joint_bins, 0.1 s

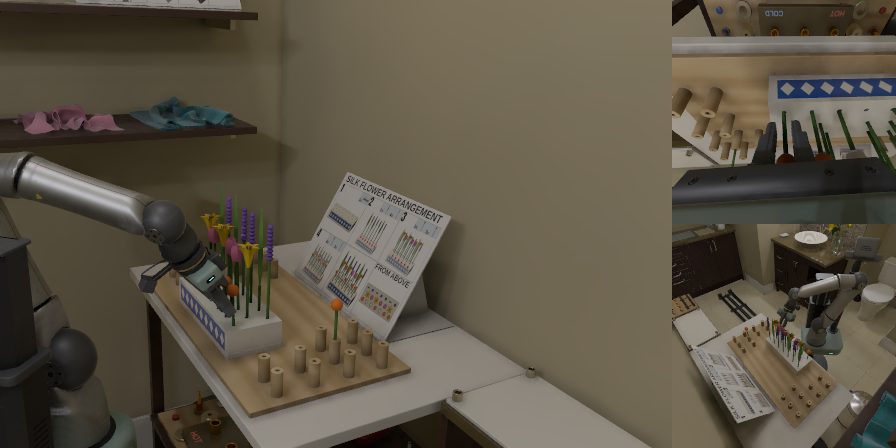R joints 81 -30 1 136 26 51 -52, 165 -272 115, 40 -35 -85, 65 76 0, 18. Torso joints 320. Camera -920 -733 670, 93 21 -31, 24 -97 4

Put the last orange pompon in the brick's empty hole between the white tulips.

128 127 124 126 126 132 127 41 128
